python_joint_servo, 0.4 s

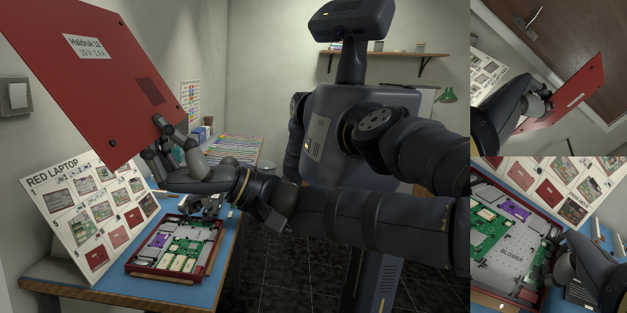R joints -2 16 -19 125 -3 -86 41, 437 -171 14, 1 12 -99, 97 -25 -2, 21, tips 16 21 107, 17 70 109, 6 45 63, -10 43 56, -22 41 51. L joints 47 90 -67 139 -55 -55 -60, 482 321 443, 49 -14 86, -86 3 50, 0, tips 15 -41 124, 22 -53 125, 6 -51 126, -12 -49 118, -28 -53 108. Torso joints 707. Base. Camera 416 723 522, -11 -95 -29, -99 10 4
right.servo_j([-0.040, 0.287, -0.338, 2.190, -0.049, -1.495, 0.723])
right.gripper.move(0.021)
right.move_thumb(0.016, 0.021, 0.107)
right.move_index(0.017, 0.070, 0.109)
right.move_middle(0.006, 0.045, 0.063)
right.move_ring(-0.010, 0.043, 0.056)
right.move_little(-0.022, 0.041, 0.051)
left.servo_j([0.827, 1.578, -1.165, 2.428, -0.956, -0.955, -1.055])
left.gripper.move(0.000)
left.move_thumb(0.015, -0.041, 0.124)
left.move_index(0.022, -0.053, 0.125)
left.move_middle(0.006, -0.051, 0.126)
left.move_ring(-0.012, -0.049, 0.118)
left.move_little(-0.028, -0.053, 0.108)
torso.move(0.707)
base.move(0.000, 0.000, 0.000)

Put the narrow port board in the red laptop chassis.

right.servo_j([-0.038, 0.287, -0.337, 2.194, -0.048, -1.500, 0.722])
right.gripper.move(0.022)
right.move_thumb(0.017, 0.021, 0.107)
right.move_index(0.017, 0.072, 0.108)
right.move_middle(0.006, 0.044, 0.072)
right.move_ring(-0.010, 0.040, 0.061)
right.move_little(-0.021, 0.040, 0.058)
left.servo_j([0.827, 1.578, -1.165, 2.428, -0.957, -0.956, -1.055])
left.move_thumb(0.014, -0.079, 0.100)
left.move_index(0.019, -0.032, 0.115)
left.move_middle(0.005, -0.040, 0.120)
left.move_ring(-0.011, -0.045, 0.116)
